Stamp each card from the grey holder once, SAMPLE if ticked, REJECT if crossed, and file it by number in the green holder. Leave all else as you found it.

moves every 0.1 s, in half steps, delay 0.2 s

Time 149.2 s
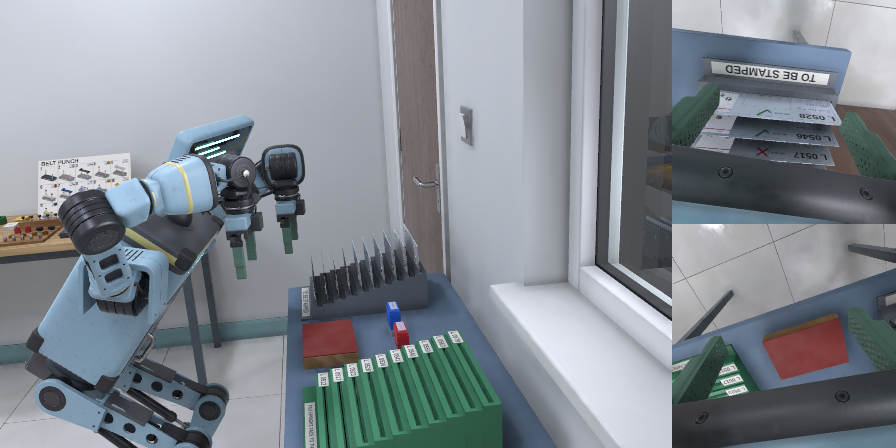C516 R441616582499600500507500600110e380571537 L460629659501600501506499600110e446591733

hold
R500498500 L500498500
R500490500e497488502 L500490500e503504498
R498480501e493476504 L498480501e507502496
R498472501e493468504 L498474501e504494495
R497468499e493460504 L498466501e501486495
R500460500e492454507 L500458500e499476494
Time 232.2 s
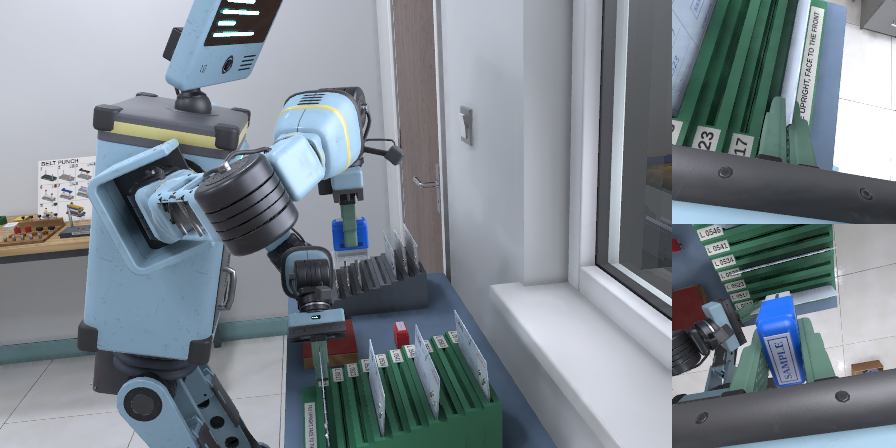C516 R500580502499600500506500400026e470543433 L481653521505570429400502494000e461628635

L500502500503500501512
Le507494500
L500502500500500500500
hold
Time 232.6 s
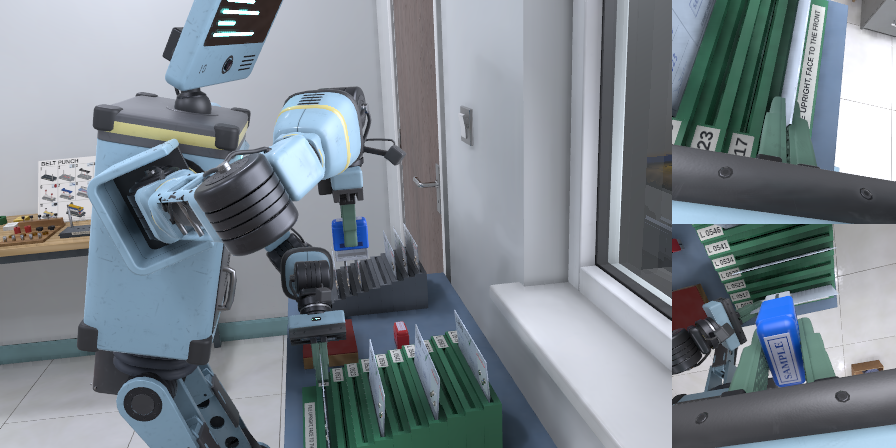C516 R500580503499600500506500400026e470543433 L481654521505571430400501494010e461628634

L499498503
L499480514
L499462526
L499450538
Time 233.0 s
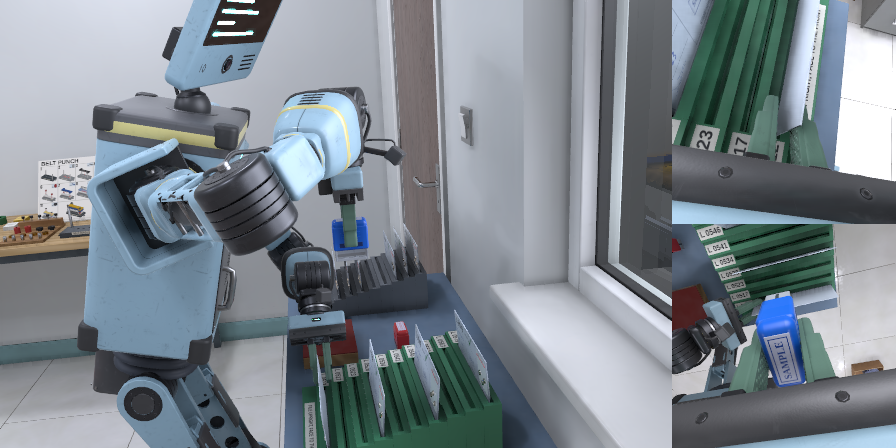C516 R500580502499600500506500400026e470543433 L481653522505571429400501494013e462627636

L501444548
L508450565
L519460579500502500506
L527470591
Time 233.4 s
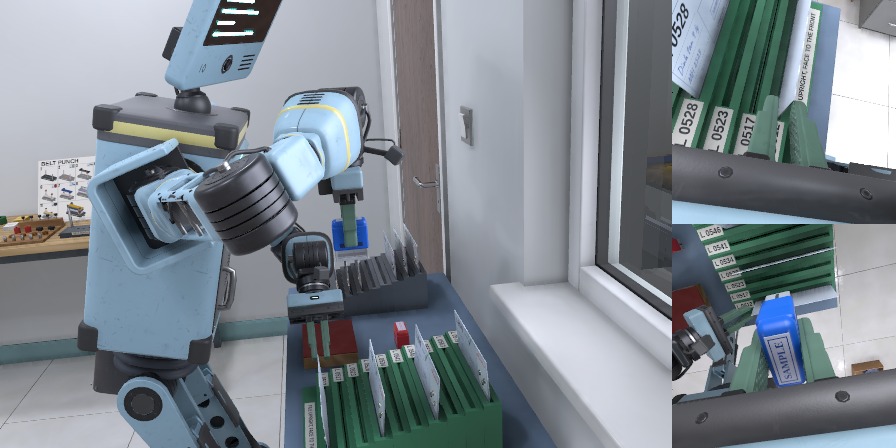C516 R500580502499600500506500400026e470543433 L481642531505571429400502494013e464624645

L530476596
L530482596
L531484598
L532486597
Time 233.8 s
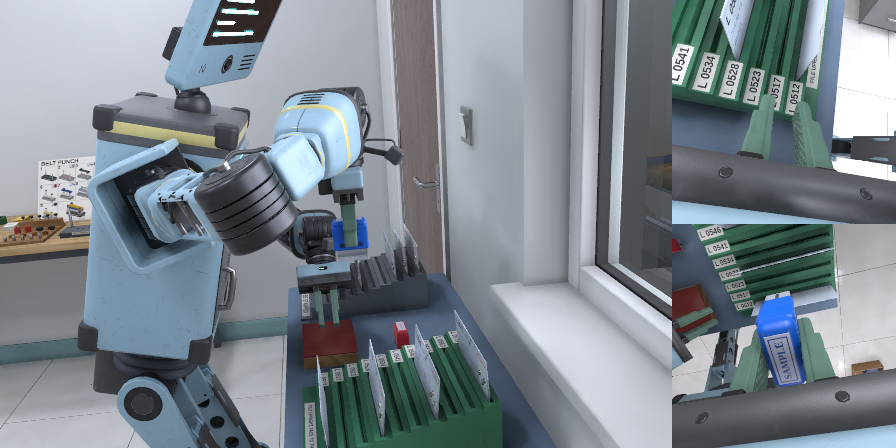C516 R500580503499600500506500400026e470543433 L487635552505571429400502495019e463617665

L533486599
L532488600
L532488600502502499500
L531488598
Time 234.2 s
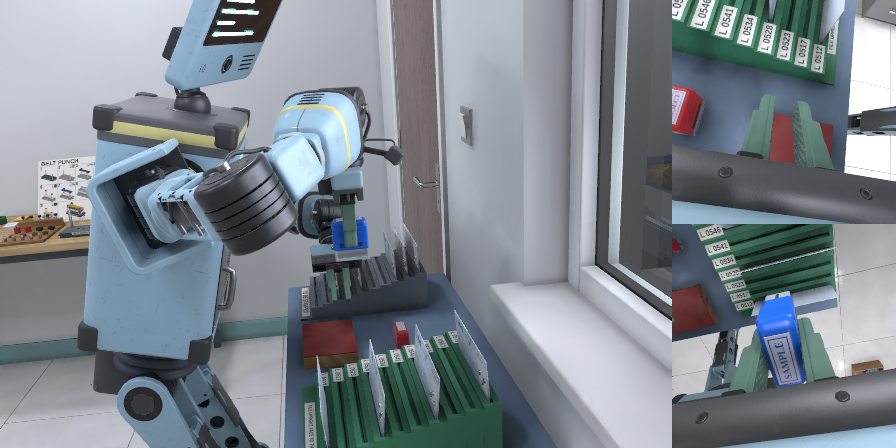C516 R500580503499600500506500400026e470543433 L494632574505571429400501495019e457606683

L532488600
L532490600500500500500
L531490598
L529490599
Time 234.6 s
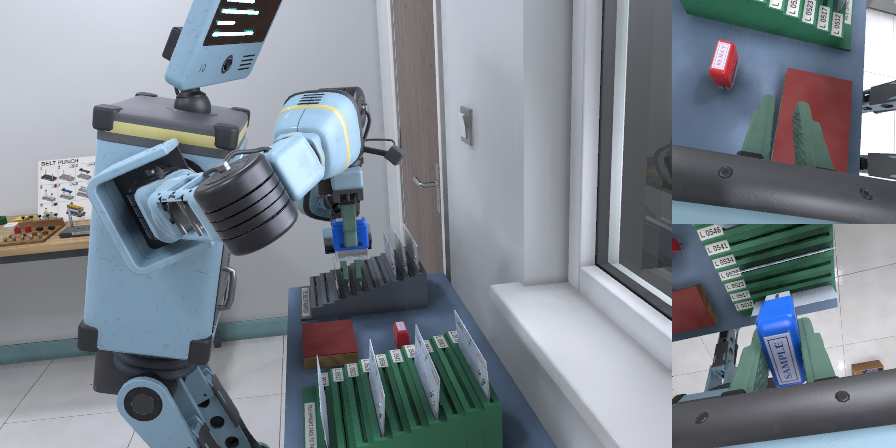C516 R500580503499600500506500400026e470543433 L501629596504571430400502496019e449595696

L529490599499500498500
L531490598
L532488600502500499500
L529490599502500499500
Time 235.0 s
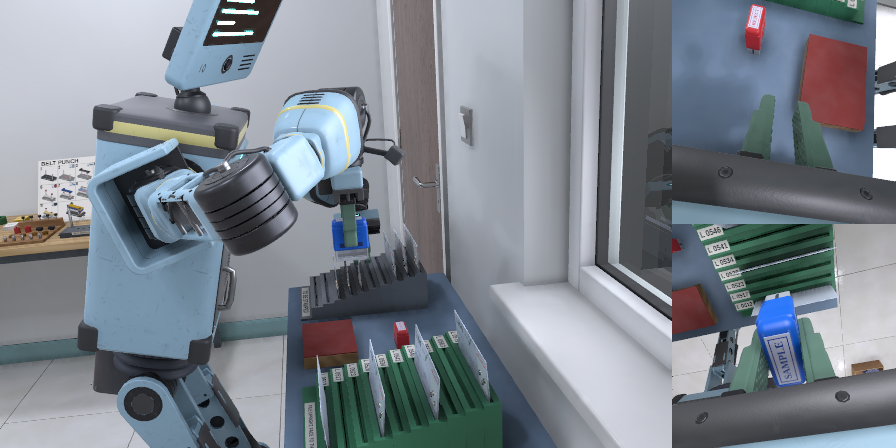C516 R500580502499600500506500400026e470543433 L508627618505570429400503495019e441587703

L529490599
L527490600
L530490601e500478507
L529492599499498498500e503484505
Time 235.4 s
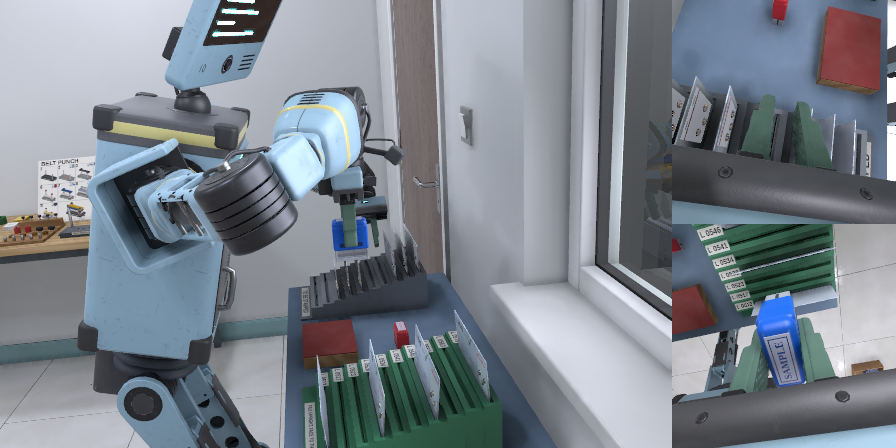C516 R500580502499600500506500400026e470543433 L514625640506570429400504495019e438581706

L527494600
L524498600
L524500595
L519508575
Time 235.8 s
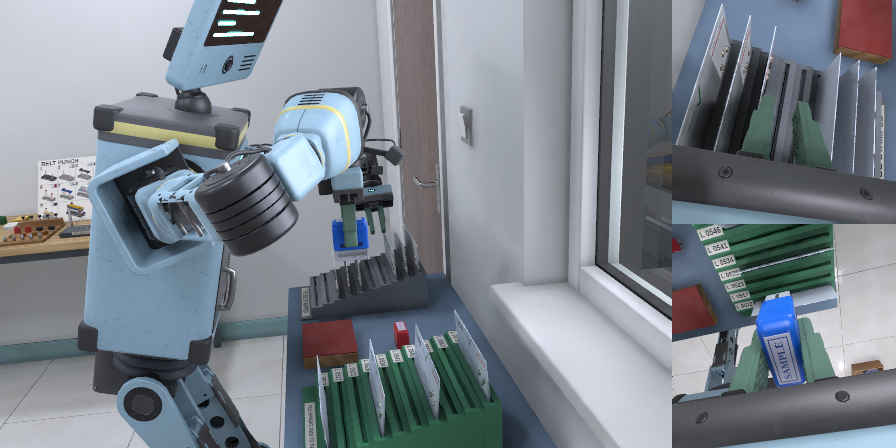C516 R500580502499600500506500400026e470543433 L521623663507570429400504495019e440580706

L511514554502500499500
L505512527
hold
hold
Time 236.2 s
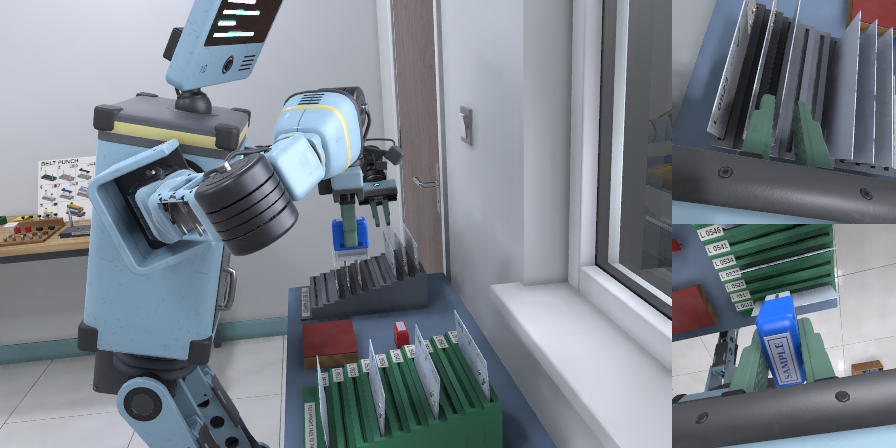C516 R500580503499600500506500400026e470543433 L524625678507570429400505495019e443581704

hold
L502524499
L503546501
L502558499
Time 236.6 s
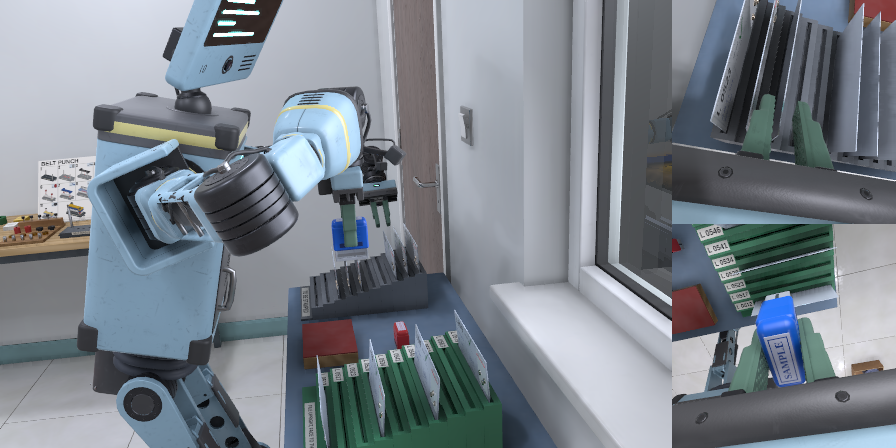C516 R500580502499600500506500400026e470543433 L524625678508570429400505495019e444582704

L500558500
L500550500
L500536500
L500518500
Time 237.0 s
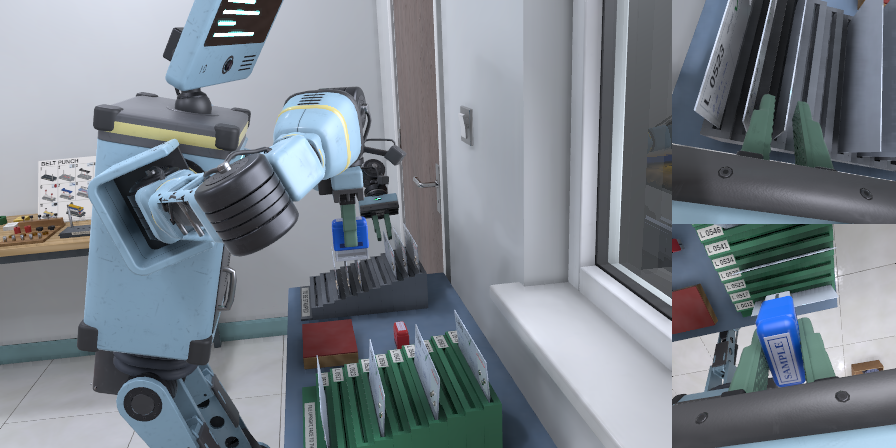C516 R500580503499600500506500400026e470543433 L525638678507570429400505495019e446587701

hold
L500500500
L500500500500500500482
hold
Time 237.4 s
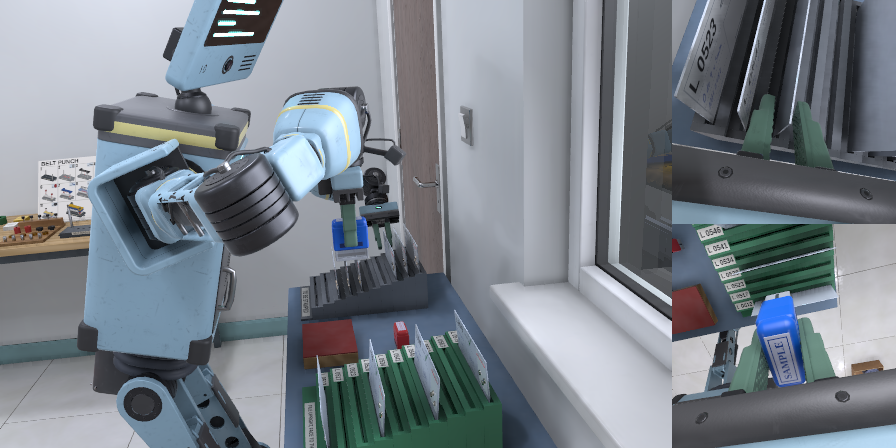C516 R500580503499600500506500400026e470543433 L525641678508570429400505495019e446588701

L500500500
hold
hold
L500498500
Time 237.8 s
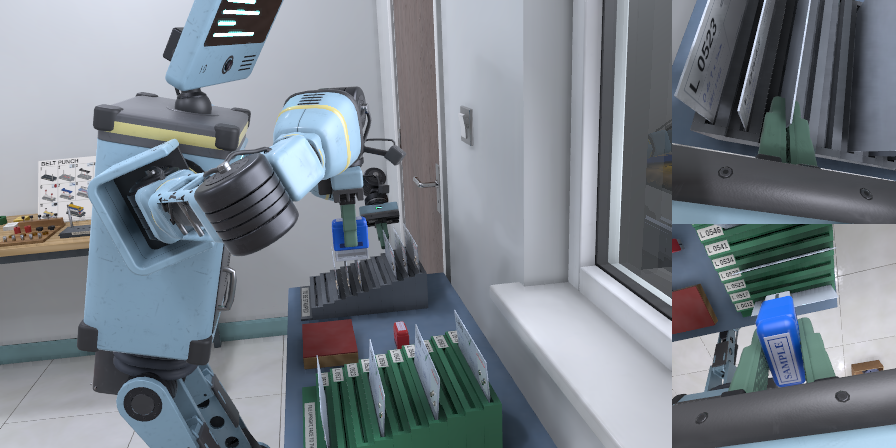C516 R500580503499600500506500400026e470543433 L525641678508570429400505495000e446588701

L500494500
L497478499
L497462499
L497452499
L497450495
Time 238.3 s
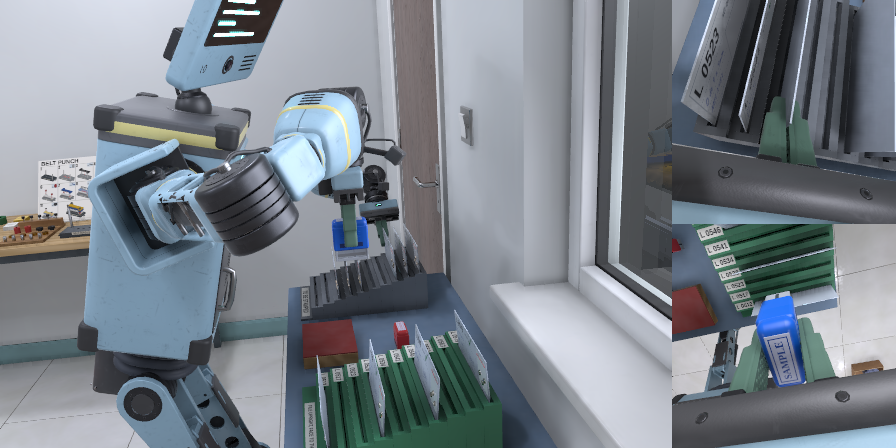C516 R500580503499600500506500400026e470543433 L524637678508570429400505495000e445586702

L494452478499498505500
L489456455498494508500
L483460429497492514500
L479464410495490519500
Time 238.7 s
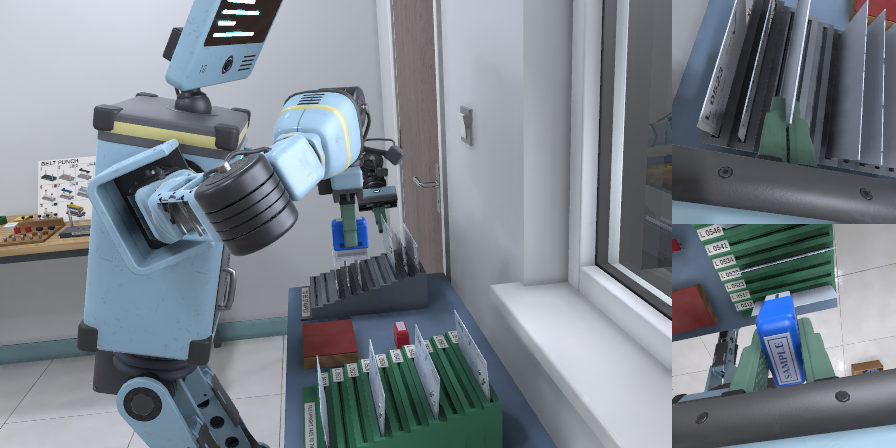C516 R500580503499600500506500400026e470543433 L523626672507570429400502492000e442581705

L474472401494488522500
L473476400491488524500
L471480396489488525500
L469484397487486524500e503502498
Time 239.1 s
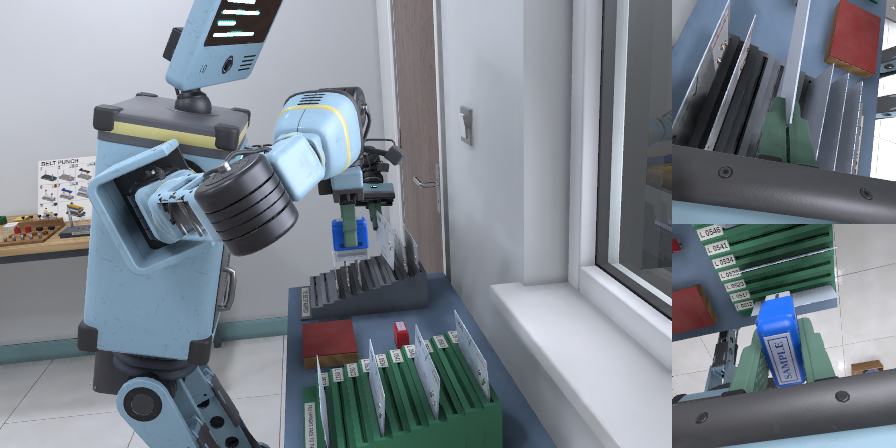C516 R500580502499600500506500400026e470543433 L517620651501568427402485484000e440580706

L465490395485486525500
L465494398483484526500
L464500400481484527500
L465500409480484526500
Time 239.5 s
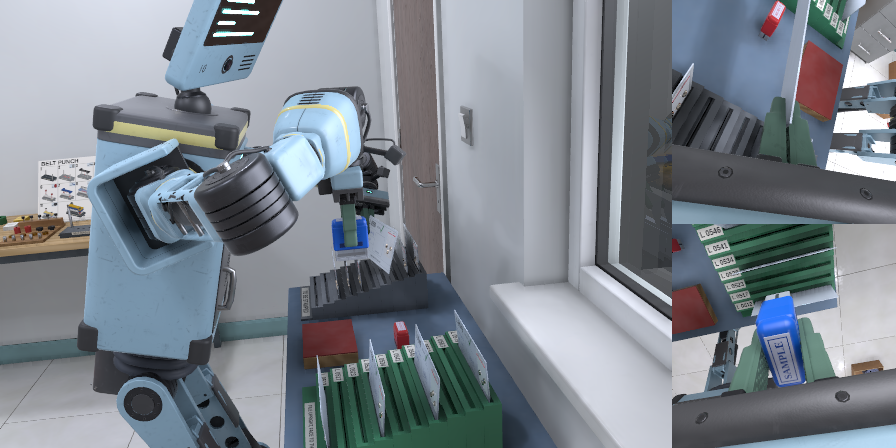C516 R500580503499600500506500400026e470543433 L510617628497560420410464477000e441582705

L462506413480482526500
L462510420479482524500
L462512429478482522500
L464514435478480522500
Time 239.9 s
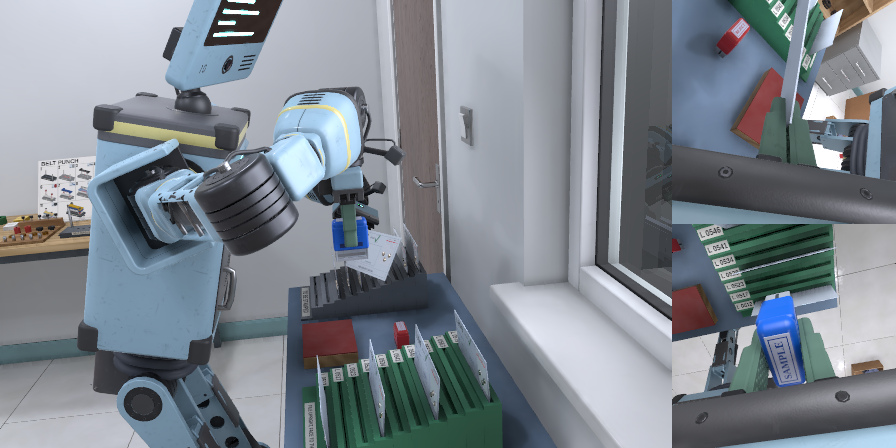C516 R500580503499600500506500400026e470543433 L501618609497547412422444473000e440588703

L463516443478480522500
R499502503 L464518447477480521500
R495512519e510490508 L463522454479478520500
R492524537e525492518 L462522460478476518500
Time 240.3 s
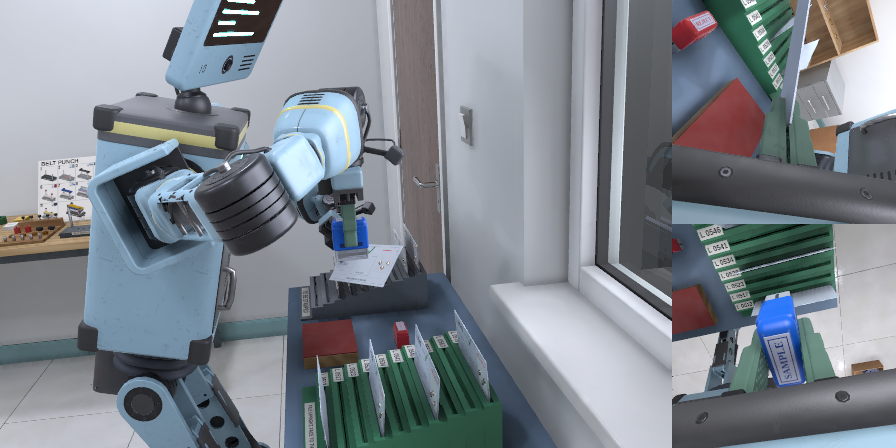C516 R500580503499600500506500400026e470543433 L493622596505531405437427473000e435593701

R492540556499498498500e543502530 L462524464478476518500
R490554569500496500500e555506542 L464526470478476518500
R490564573500494500500e560508550 L464526475480476517500
R492570572500494500500e562514556 L463528478480476517500
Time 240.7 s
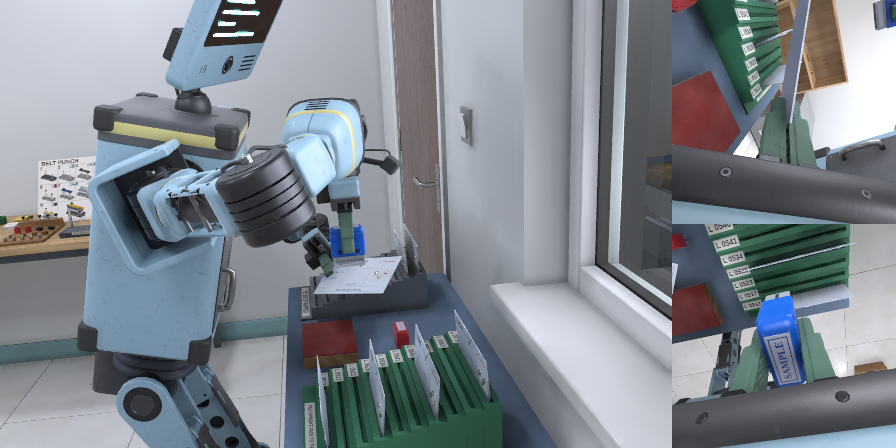C516 R498588514500600500507500400026e479542439 L485627588519517403453415476000e426600699

R491572571502494499500 L463530480480474517500
R491570571502492499500 L462530483481474516500
R488572570502494499500 L461532489481474516500
R485572569503496498500 L461534493481472516500
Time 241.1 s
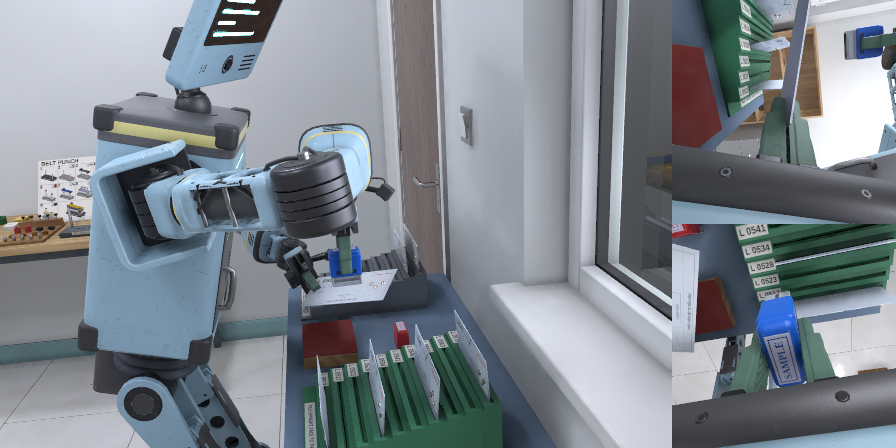C516 R496604530500600500513500401026e492547453 L477633583536506407469407482000e409610692

R483570569503496498500 L460536496483472515500
R481568570502496496500 L459538497484472516500
R478568572e537538581 L459540501484470516500
R474564574502500499500e530538585 L460542503484470516500
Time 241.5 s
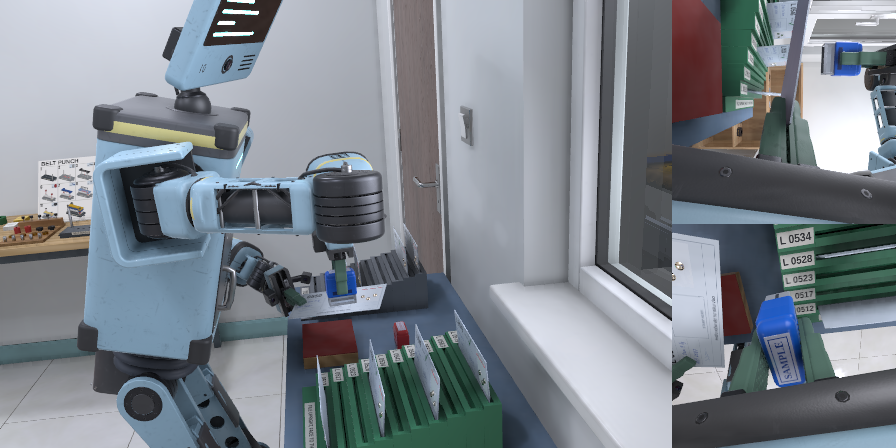C516 R492620546502600501516501401026e502556468 L469641582555499416484402490000e383615676

R471560573502502499500e523544586 L463546504486474515500
R471558576502504499500e518546589 L465548504489476513500
R470556578500506500500 L474548504492482510500
R470552578500508500500 L485544502496490505500
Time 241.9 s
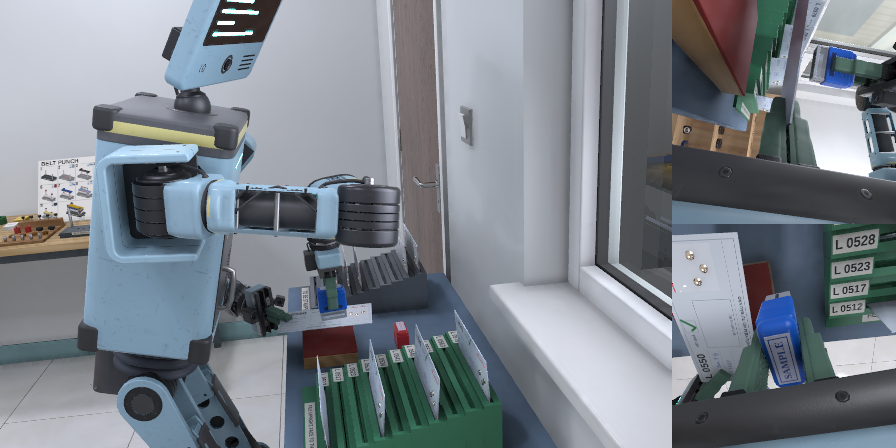C516 R486634562503600502515502401026e508566488 L460651583571499430497400499000e364613657

R471550576499508503500 L497538502499496503500
R475546568498508504500 L500530500
R481538551497506502500 L500516500
R489528532498504501500
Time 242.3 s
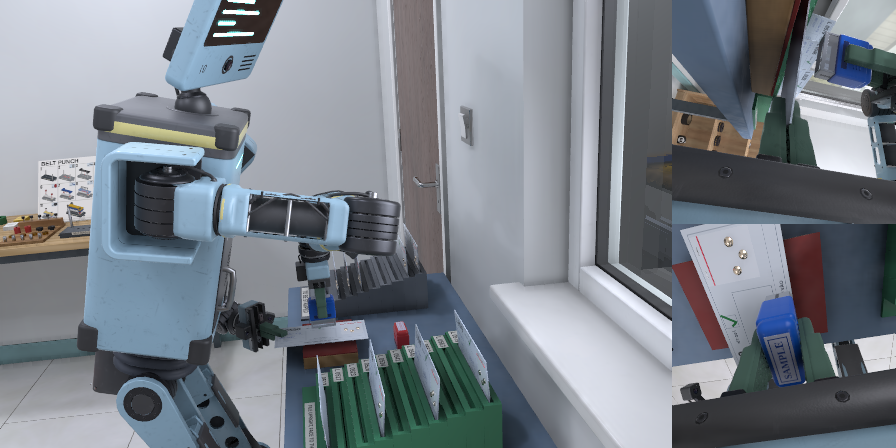C516 R479646579501600500509500400026e507576508 L459660584575499434499400501000e362614650

R497514514
hold
hold
hold
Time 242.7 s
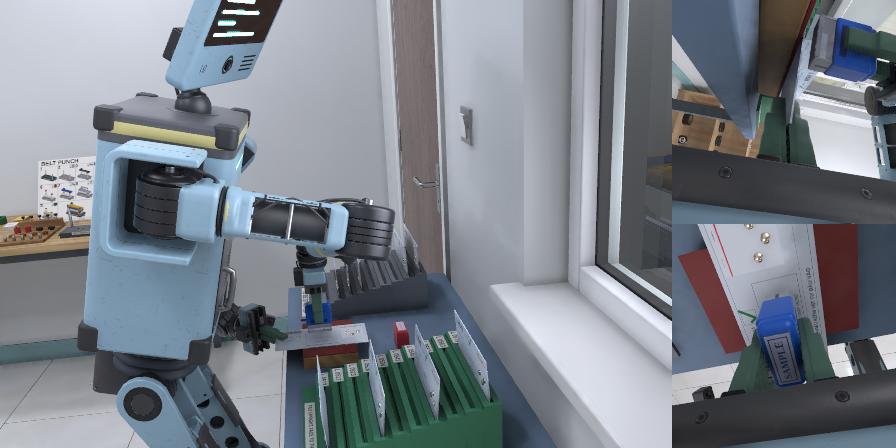C516 R478649583501600500507500400026e506579513 L459660584575499433499400500000e362615650

R500516504
R501532506500502500500
R500536504
R501532502
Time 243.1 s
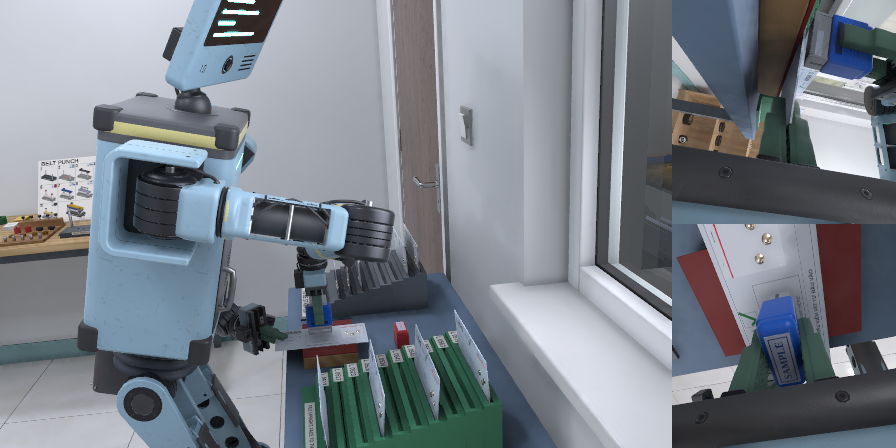C516 R478653584501600499506499400026e506581513 L459660584575499433499400500000e362614650

R500532500
R500532500
R499522498
hold
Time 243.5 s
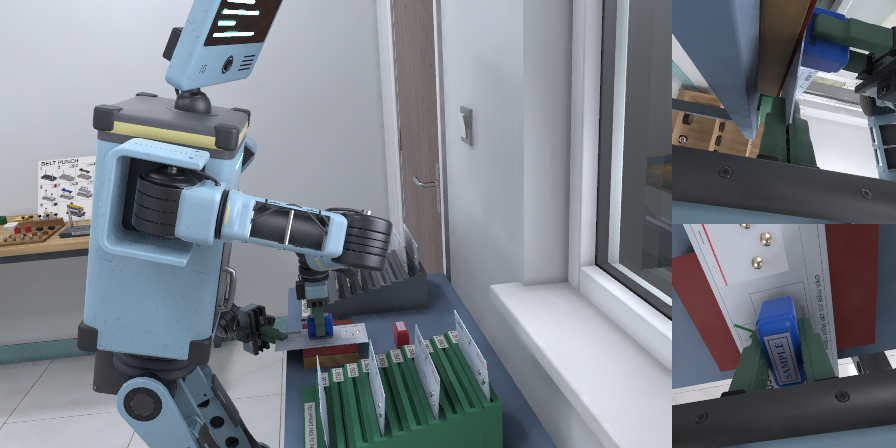C516 R478659584501600499506499400026e504584514 L459660584575499433499400500000e362615650

hold
R499490498
R501468497
R501454495
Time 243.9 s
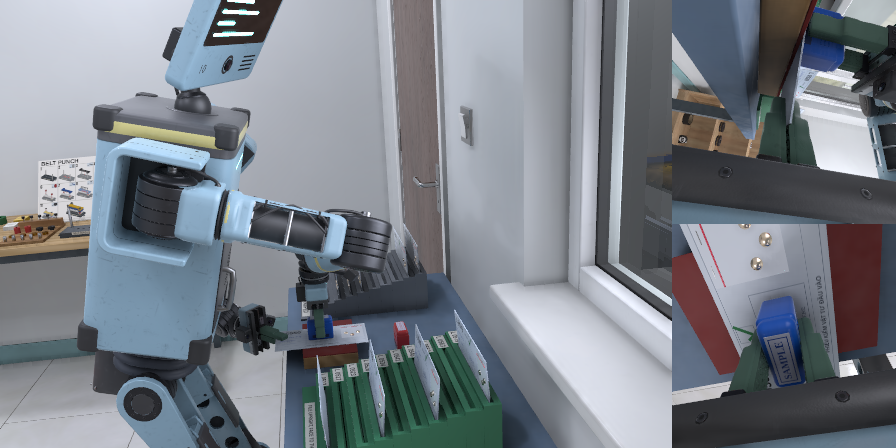C516 R478658584501600500506500400026e505584514 L459660584575499433499400501000e362615650

R505452485502498499500
R512448462504494495500
R520446439506492494500 L500498500
R526444426504492495500e510448415 L501482497
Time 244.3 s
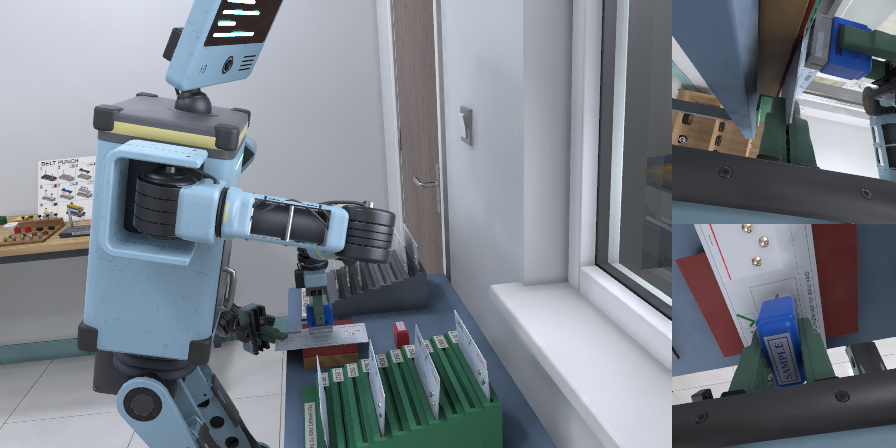C516 R479648580502600501508501400026e507577508 L459660584575499433499400501000e362614650

R530442422503492498500e504444409 L501466495501502497500
R530440422502492499500 L503458489504510491500
R530440422500494500500 L504454484506516483500
R529436424498496501500 L511452479509520476500
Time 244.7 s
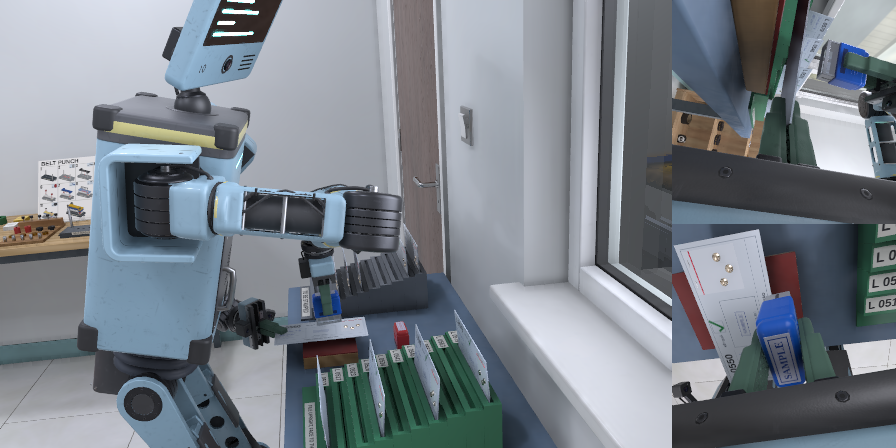C516 R486635563504600505514504401026e508566488 L459654582572498431496400499000e362613653

R528436425 L514454473510524473500
R526432426498500504500 L519456473511524472500
R522432428 L521458473511524472500
R519430430498502504500 L525460476511524472500
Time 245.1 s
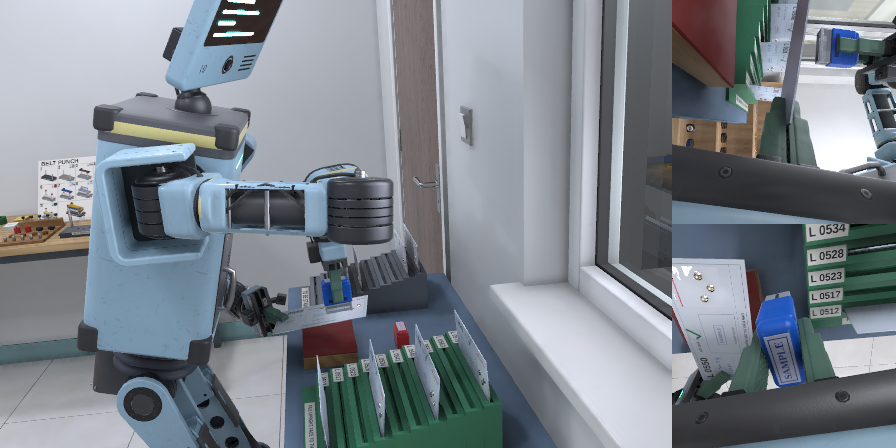C516 R492620546503600504516503401026e502555468 L462644577559491419476403494000e371617662

R516428430495504503500 L530460475514524473500
R514426429495506503500 L533460473514522473500
R514426429497506502500e445460440 L536462474514522473500
R511428428498506501500 L540464474516522472500
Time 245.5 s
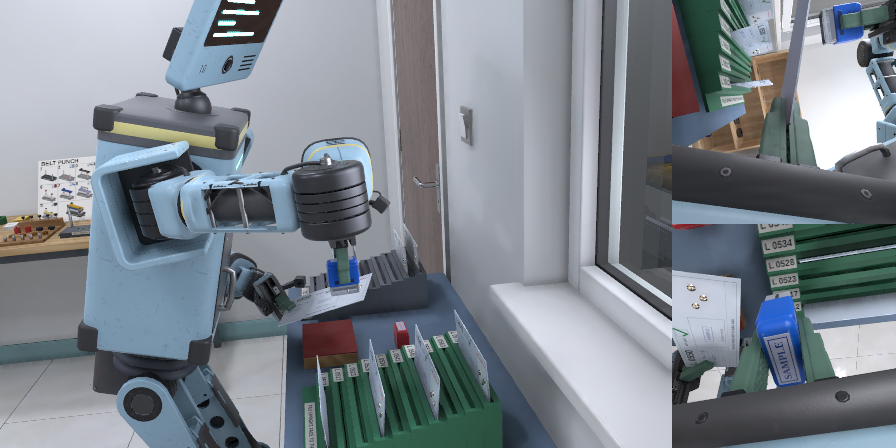C516 R496604530501600502513502401026e492547452 L468635571541489409455411490000e390622672

R510428427498508501500 L543462474516522472500
R509432425498508501500 L546464472516520472500
R508436423498506501500 L551464472516520472500
R510450431 L554466473519520473500
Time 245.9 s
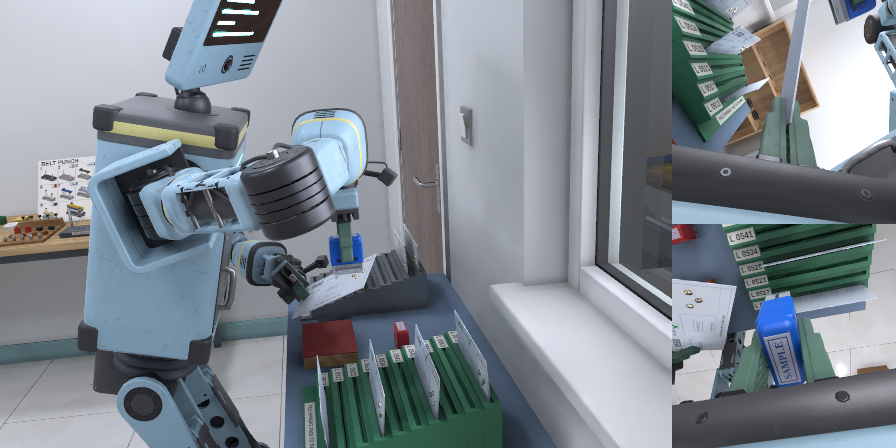C516 R498588514500600501508501400026e478542439 L477626565524494403435424489000e415623679

R510466447500502500500 L558466472519520473500e631472505
R507484473 L562468472519518473500e622468494
R504494491 L566470470521516473500e613470482
L568470469521516473500e606468471
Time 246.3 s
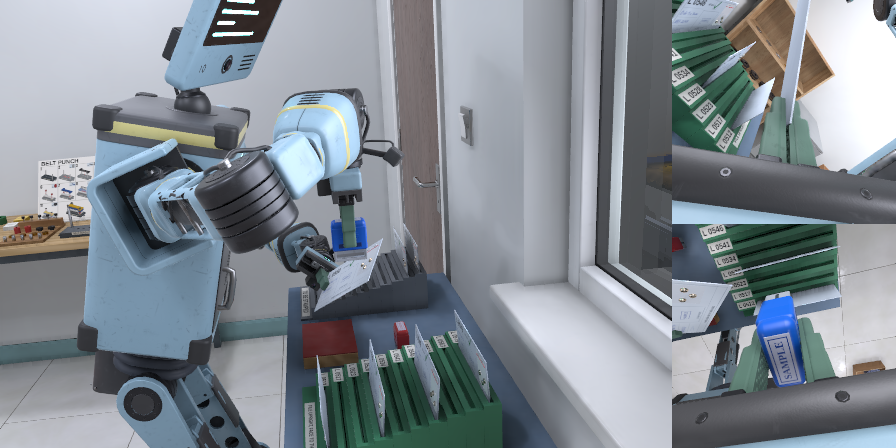C516 R500580503499600501506501400026e470542433 L489619559509504400420441490000e443618679

L571472467521516473500e600466464
L572476464523514472500
L573482463526514473500
L575486462527512475500
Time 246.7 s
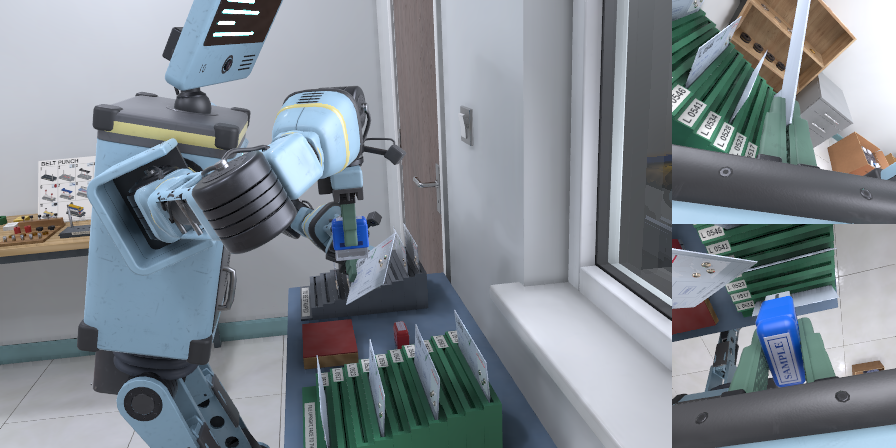C516 R500580503500600501506501400026e470542433 L504614551499521402408461492000e465611671

L575490458527510475500
L572498452527508475500
L570508449528506476500
L563522446530506480500
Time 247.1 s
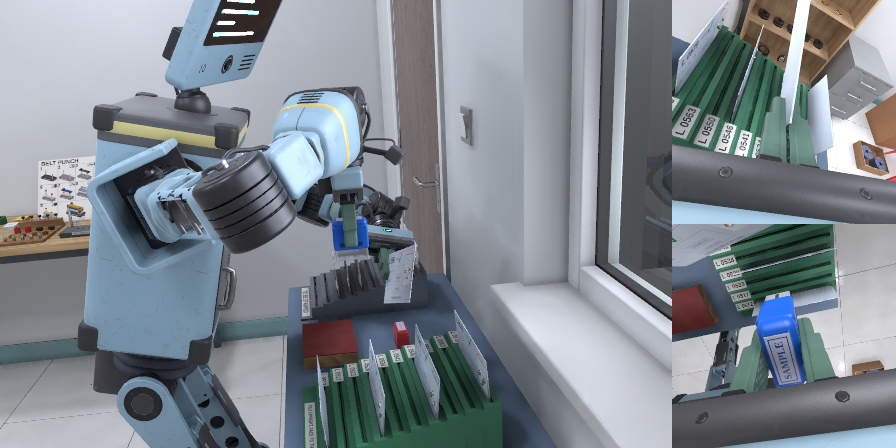C516 R500580503500600501506501400026e470542433 L521612542497541409402481494000e483601658

L554536442533504481500
L536554443529500483500
L519566449523500488500
R498500501 L506566466516500492500
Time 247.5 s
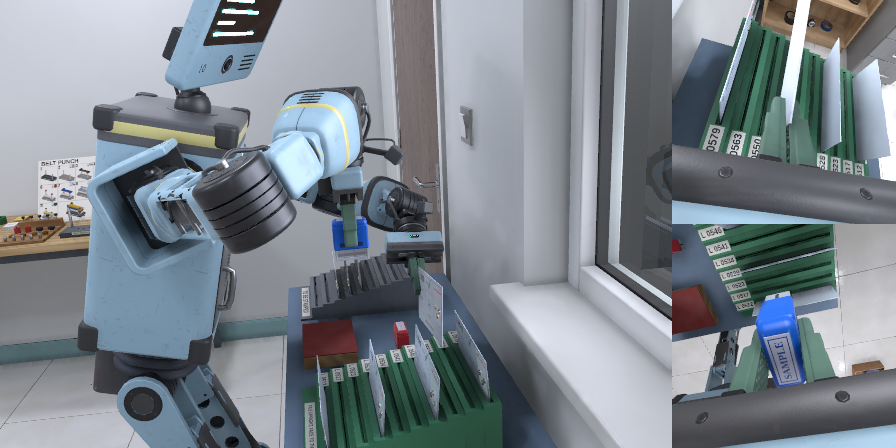C516 R500580502500600501506501400026e470542433 L532620529502561421400497495000e493592640

L500554484509498495500
L499532494
hold
hold
